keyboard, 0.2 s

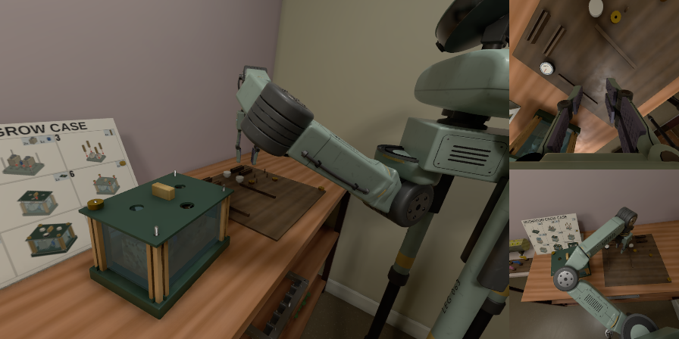R -3 232 752, 0 100 0, 99 0 14, 37. Base. Camera 395, 4 34 94, 99 -11 0

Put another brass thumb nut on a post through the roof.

> d26 f10 w39 q13
